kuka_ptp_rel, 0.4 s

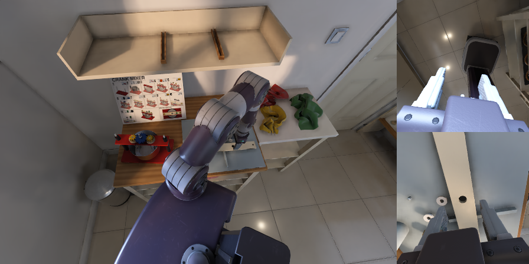R joints 108 52 27 86 10 17 32, -47 -553 72, 6 3 -100, -50 87 -1, 58. L joints 17 -11 34 132 0 25 -17, 259 248 293, 0 0 -100, 0 -100 0, 60. Torso joints 836. Base. Head -67 58. Camera -33 -65 897, 21 -48 -85, -92 -40 0

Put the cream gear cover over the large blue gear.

R: PTP_REL {A1 -0.34, A2 3.66, A3 0.21, A4 -2.60, A5 -0.40, A6 -1.58, A7 0.67}
